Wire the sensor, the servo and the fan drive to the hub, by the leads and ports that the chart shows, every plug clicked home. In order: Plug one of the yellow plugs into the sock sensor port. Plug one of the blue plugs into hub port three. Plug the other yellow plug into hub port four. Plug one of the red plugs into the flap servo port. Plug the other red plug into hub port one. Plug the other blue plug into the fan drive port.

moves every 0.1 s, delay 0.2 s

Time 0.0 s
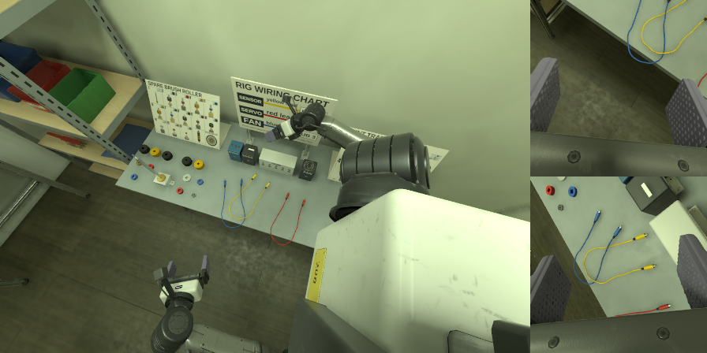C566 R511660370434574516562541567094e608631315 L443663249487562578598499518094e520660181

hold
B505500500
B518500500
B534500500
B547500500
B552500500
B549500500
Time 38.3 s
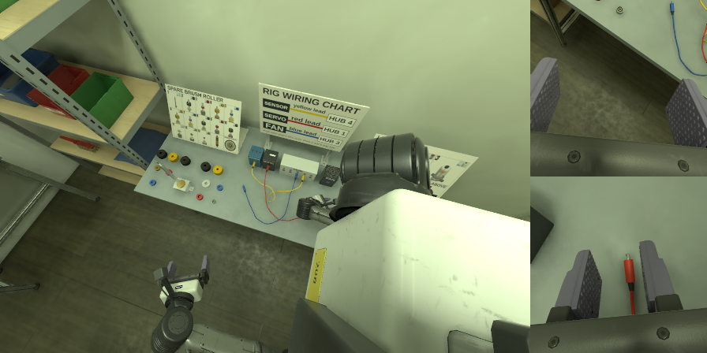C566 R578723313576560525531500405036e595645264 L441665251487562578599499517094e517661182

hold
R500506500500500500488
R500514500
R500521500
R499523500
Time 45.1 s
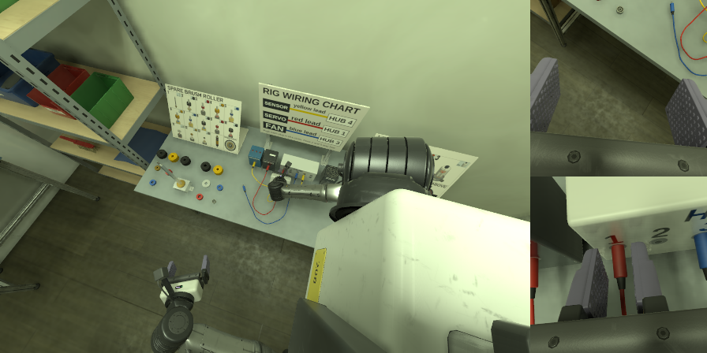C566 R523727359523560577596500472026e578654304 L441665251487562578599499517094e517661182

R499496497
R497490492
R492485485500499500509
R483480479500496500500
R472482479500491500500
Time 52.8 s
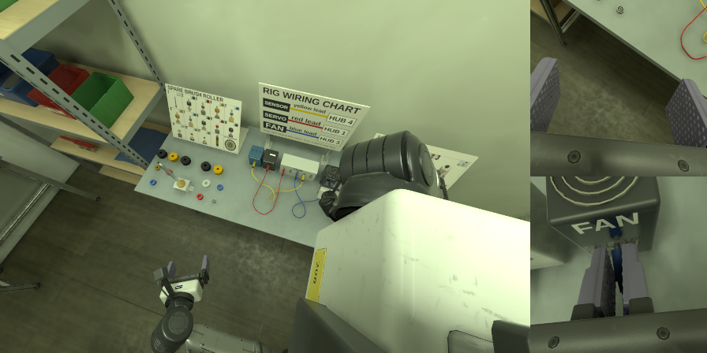C566 R580727341524561575595500469010e614631296 L440665251487562578599499517094e517661182

R502499505
R501500500
R500501497
hold
hold
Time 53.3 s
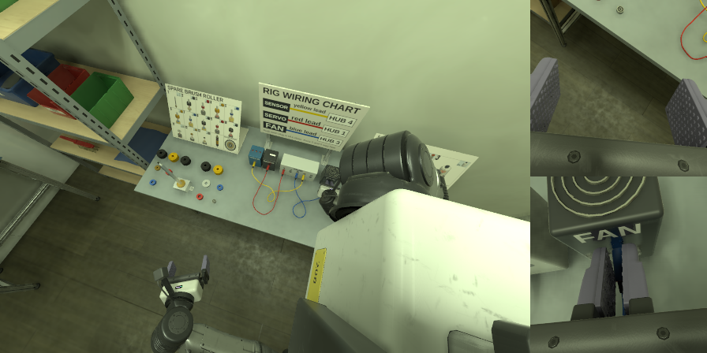C566 R580727342524560576595500470010e614632295 L441665251487562578599499517094e517661182

hold
R500500497499500500516
hold
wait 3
R499500498
R499500500
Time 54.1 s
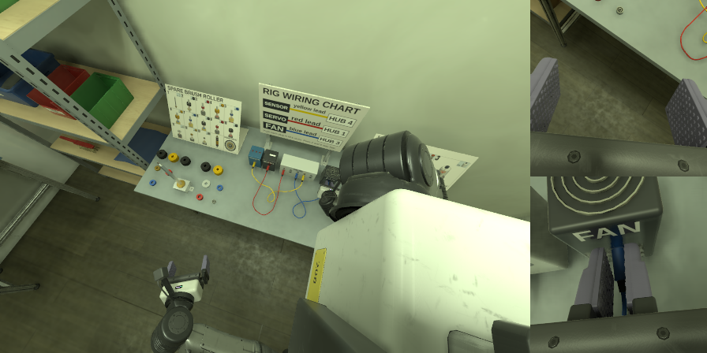C566 R580727341524560576595500469023e614632295 L441665251487562578599499517094e517661182

hold
R499497497
R498491493
R496484485500500500540
R494476477500500500540
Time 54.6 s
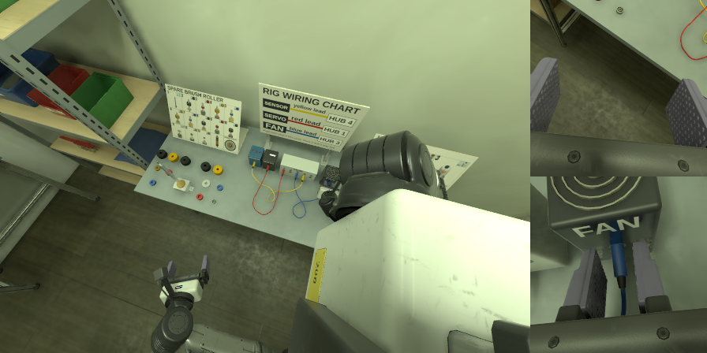C566 R580726340525560576595500469026e615631294 L441665251487562578599499517094e517661182

R491471471500500500540
R490467467500500500540
R490466465501500500540
R490467465501500500540
R491473471500500500540
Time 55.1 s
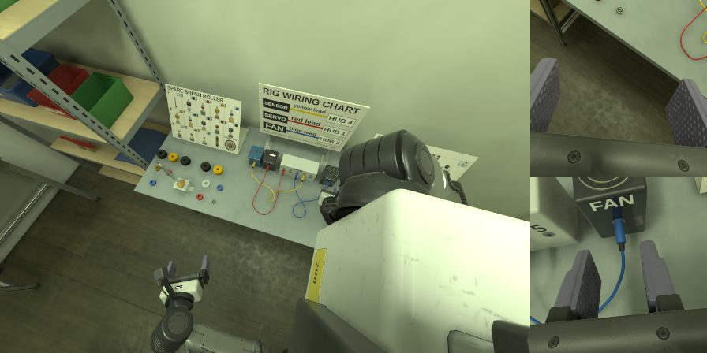C566 R575711326524560576595500469046e621624285 L441665251487562578599499517094e517661182

R494480479500500500534
R496488488
R498495495
hold
hold
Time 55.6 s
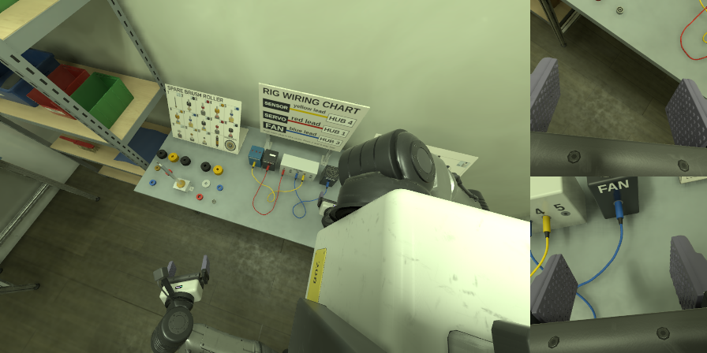C566 R572701315524560576595500469091e623620279 L441665251487562578599499517094e517661182

hold
hold
R500500500
hold
hold
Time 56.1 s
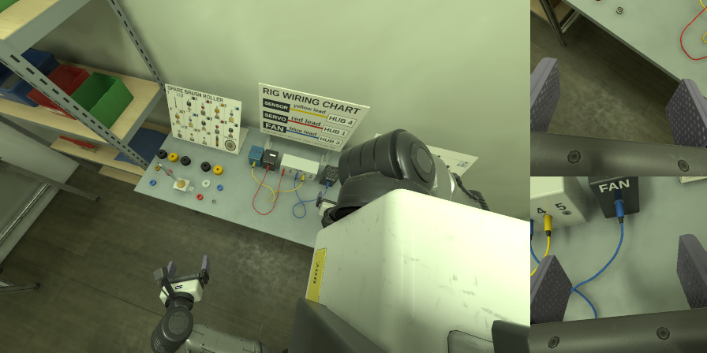C566 R572701315524560576595500469093e623620279 L441665251487562578599499517094e517661182

hold
hold
hold
hold
hold
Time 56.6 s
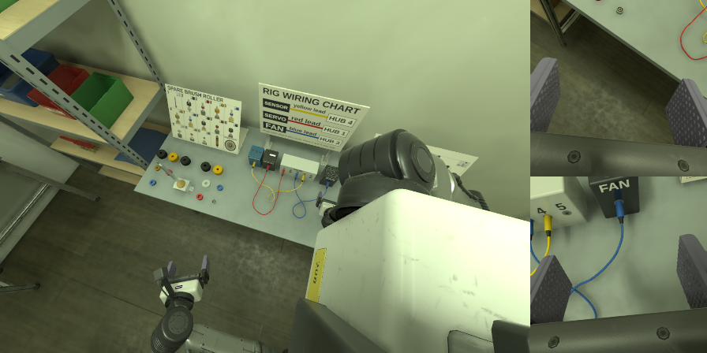C566 R572701315524560576595500469093e623620279 L441665251487562578599499517094e517661182

done
